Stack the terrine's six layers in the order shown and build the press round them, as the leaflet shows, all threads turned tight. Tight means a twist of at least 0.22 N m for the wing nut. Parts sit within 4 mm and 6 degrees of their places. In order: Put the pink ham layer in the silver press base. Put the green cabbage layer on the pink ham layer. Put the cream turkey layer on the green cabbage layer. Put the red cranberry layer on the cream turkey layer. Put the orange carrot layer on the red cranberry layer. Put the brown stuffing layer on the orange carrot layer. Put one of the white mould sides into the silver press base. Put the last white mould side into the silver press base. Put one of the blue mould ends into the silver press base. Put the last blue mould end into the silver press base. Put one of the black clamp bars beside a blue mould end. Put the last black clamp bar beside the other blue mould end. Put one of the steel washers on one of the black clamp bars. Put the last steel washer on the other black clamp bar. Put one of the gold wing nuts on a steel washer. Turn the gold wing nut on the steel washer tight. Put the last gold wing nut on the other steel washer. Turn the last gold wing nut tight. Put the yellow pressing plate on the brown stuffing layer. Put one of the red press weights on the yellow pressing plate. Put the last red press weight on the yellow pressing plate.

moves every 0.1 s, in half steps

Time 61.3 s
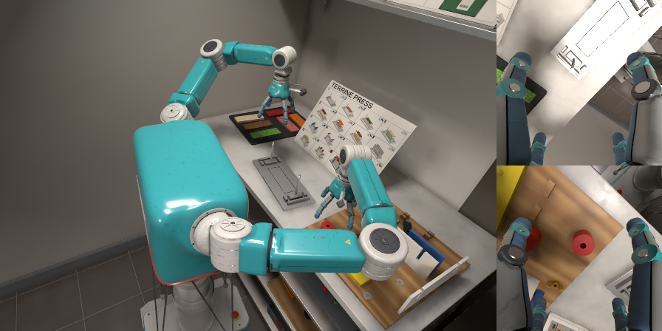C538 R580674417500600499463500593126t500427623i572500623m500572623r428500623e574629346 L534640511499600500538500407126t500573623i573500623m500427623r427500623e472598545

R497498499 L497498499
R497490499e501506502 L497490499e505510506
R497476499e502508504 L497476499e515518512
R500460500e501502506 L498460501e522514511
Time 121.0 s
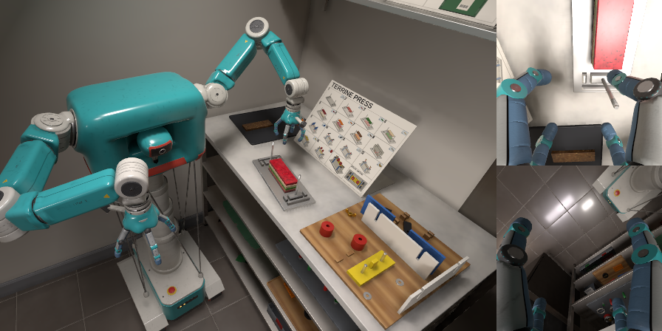C538 R441663373499600500582501558126t500427623i572500623m500572623r428500623e373630363 L550668515499600501460500408084t500549623i549500623m500452623r452500623e514582568

L527478628
L526478626
L528480625
L534480624502498499500e466512531
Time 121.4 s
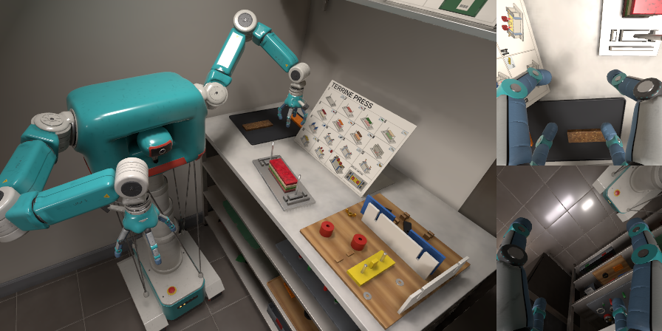C538 R441663373499600500582501558126t500427623i572500623m500572623r428500623e373630363 L557663546499600500461500408084t500549623i549500623m500452623r452500623e500577574

L538478624e476536546
L538478624e487538540
L539478621e500528522
L545478619501498502500
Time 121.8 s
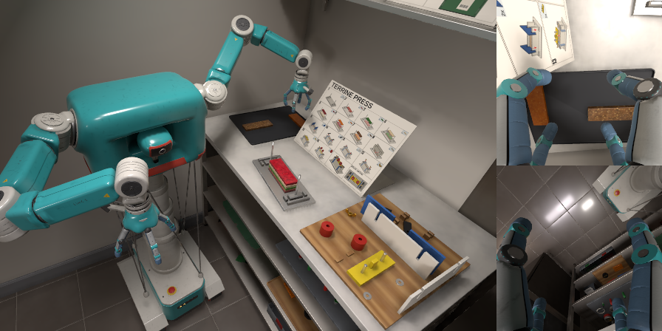C538 R441663373499600500582500558126t500427623i572500623m500572623r428500623e373630363 L565659572500600500462500408084t500549623i549500623m500452623r452500623e496584581

L548480617
L550480616
L549484614501498497500
L545496607
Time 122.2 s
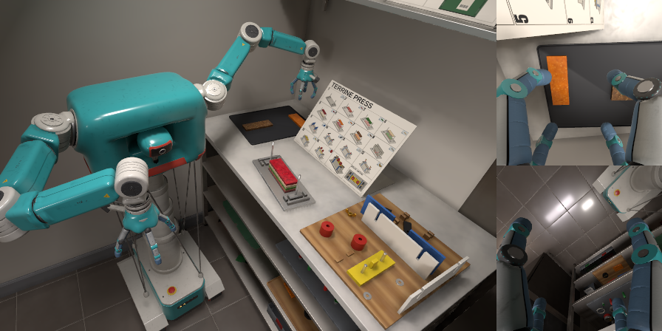C538 R441663373499600500582500558126t500427623i572500623m500572623r428500623e373630363 L576656597500600500463500407084t500549623i549500623m500452623r452500623e504590582

L542512600
L535546578
L526580556500500500500
L516604532
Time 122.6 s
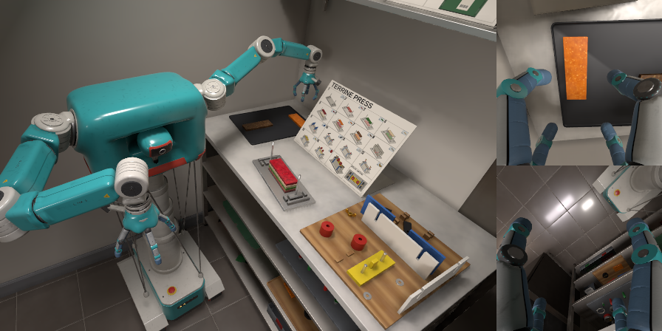C538 R441663373499600500582500558126t500427623i572500623m500572623r428500623e373630363 L583668612500600499463499407084t500549623i549500623m500452623r452500623e518601579

L507616514e551538472
L500602504e547526465
L498574505e544524464
L499558503
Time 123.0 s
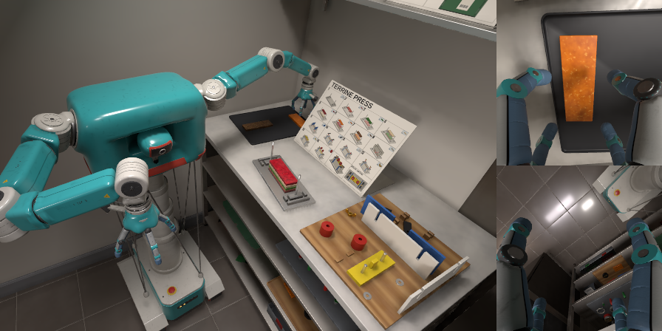C538 R441663373499600500582500558126t500427623i572500623m500572623r428500623e373630363 L583688613500600501463500407084t500549623i549500623m500452623r452500623e529608572

L499550503
L498544501
L498528501
hold
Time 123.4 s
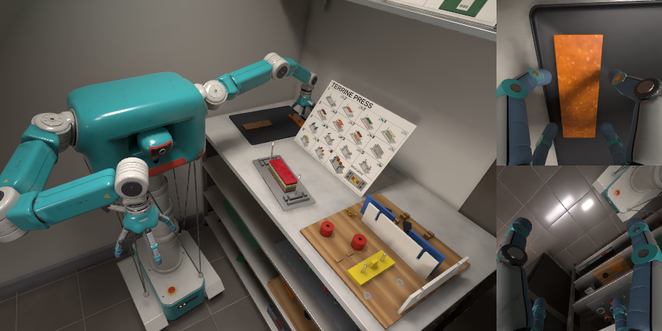C538 R441663373499600500582501558126t500427623i572500623m500572623r428500623e373630363 L583696613500600501463501407084t500549623i549500623m500452623r452500623e534614568

hold
L501500497
L503510496
L504520494e504514500
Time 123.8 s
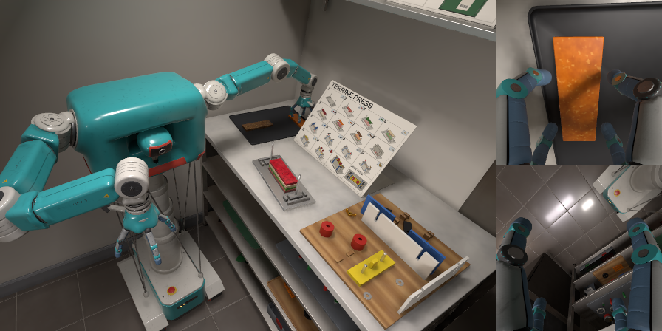C538 R441663373499600500582501558126t500427623i572500623m500572623r428500623e373630363 L583698612500600501463500407084t500549623i549500623m500452623r452500623e535615567

L503522496
L500518500
L502518499
L500516500
